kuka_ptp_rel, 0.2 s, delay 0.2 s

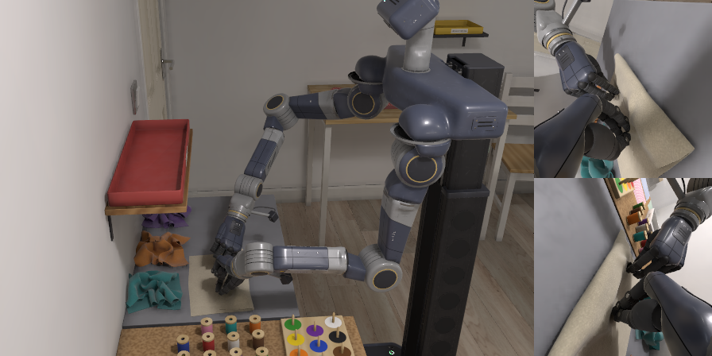R joints 32 70 -118 81 65 -13 -35, 524 -18 21, 50 3 -87, 0 100 3, 0, tips 15 44 125, 24 48 125, 8 49 126, -10 41 58, -22 41 52. L joints -8 14 12 84 41 -75 -107, 520 97 21, 50 -4 -87, 0 100 -5, 0, tips 16 -46 121, 23 -57 125, 5 -51 122, -10 -43 56, -22 -41 51. Torso joints 580. Base. Camera 508 1289 942, -8 -89 -44, -100 9 0

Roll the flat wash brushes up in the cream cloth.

R: PTP_REL {A1 -1.95, A2 3.00, A3 -2.21, A4 -0.67, A5 6.58, A6 1.20, A7 -1.67}
R: SET_thumb({thumb_x -0.5, thumb_y -2.0, thumb_z 1.2})
R: SET_index({index_x 0.2, index_y 0.7, index_z 1.3})
R: SET_middle({middle_x 0.0, middle_y 1.5, middle_z 1.1})
R: SET_ring({ring_x 0.0, ring_y -0.5, ring_z 1.3})
R: SET_little({little_x -0.4, little_y 0.0, little_z 1.1})
L: PTP_REL {A1 0.24, A2 1.87, A3 -0.17, A4 -1.05, A5 -1.28, A6 -2.52, A7 2.27}
